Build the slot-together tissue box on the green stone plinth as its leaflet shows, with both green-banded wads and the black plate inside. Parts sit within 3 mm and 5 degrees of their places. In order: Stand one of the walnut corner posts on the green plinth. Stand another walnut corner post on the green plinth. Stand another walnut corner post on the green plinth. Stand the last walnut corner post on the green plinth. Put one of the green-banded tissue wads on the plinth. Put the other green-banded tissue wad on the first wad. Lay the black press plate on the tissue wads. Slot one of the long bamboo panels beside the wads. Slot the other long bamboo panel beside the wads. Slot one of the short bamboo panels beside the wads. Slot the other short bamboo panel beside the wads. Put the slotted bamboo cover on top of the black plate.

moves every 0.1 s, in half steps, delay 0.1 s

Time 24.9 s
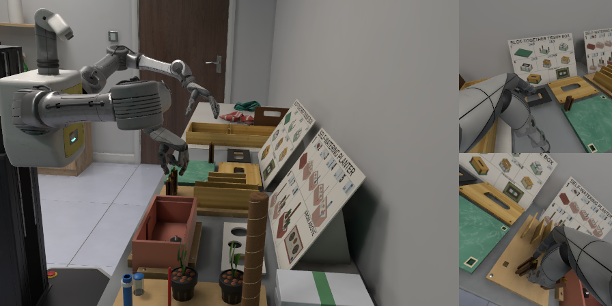C518 R463614543499600500600501493015t515528634i517573636m506547580r489544571e453546462 L476591661500587450400500500103t509510633i525388635m507387635r489387631e371542721

hold
hold
Ri499497500
Rt501504501i500494500
Ri500494500
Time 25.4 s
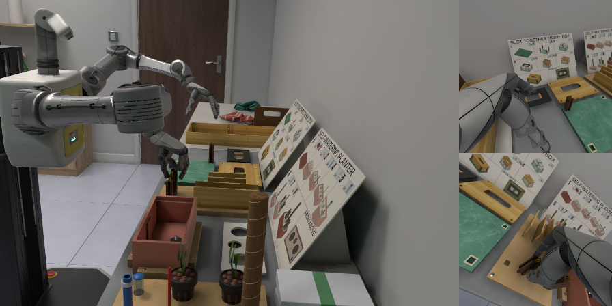C518 R463616543499600500600500493015t515529634i516572636m506547580r489544571e453546462 L476591661500587450400500500103t509510633i525388635m507387635r489387631e371542721

R497500497t501504500i501493499
Rt501506500i500493500
Ri500496500
Rt501508498i501493498m500500499
Rt501515495i502485494m500500497r500500497
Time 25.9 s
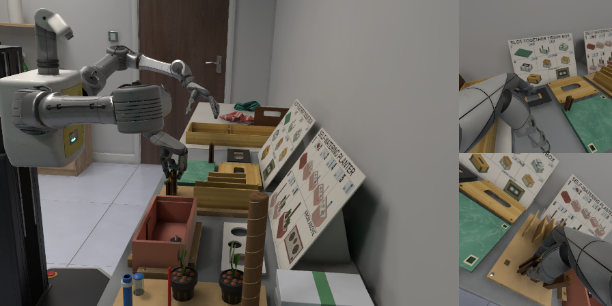C518 R463616543500600500600500493006t516534635i517566636m506547580r489544571e453546462 L476591661500587450400500500103t509510633i525388635m507387635r489387631e371542721

Rt502521492i504478491
Rt502521492i504480491m500500497r500500497
Rt502523492i504479491m500500497r500500497
Rt502522493i503479492m500500497r500500497
Rt502522493m500500497r500501497
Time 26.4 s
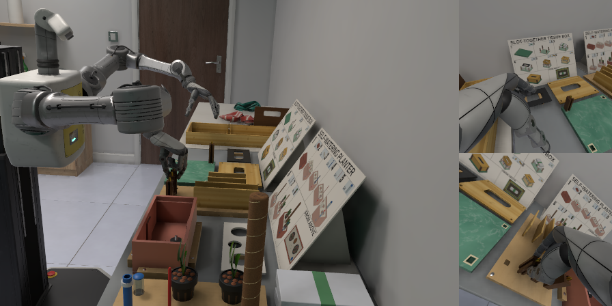C518 R463616543500600500600500493005t516535634i519564635m506547575r489544566e453546462 L476591661500587450400500500103t509510633i525388635m507387635r489387631e371542721

R497496500t502522493m500500497r500501497
R497482500t502521493i502477491m500500497r500501497
R499464498t502521493m500500497r500501497
R499450498t502521493m501500497
R501448502t502521493m501501497r500501498
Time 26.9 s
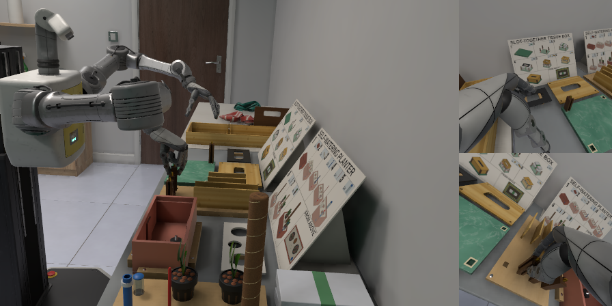C518 R463610543500600500600500493004t516535634i521565636m507547570r489545561e452542461 L476591661500587450400500500103t509510633i525388635m507387635r489387631e371541721

R511458514500502500500t503521493m500501498r500501499
R526468525
R541482544
R552496558
R563512568
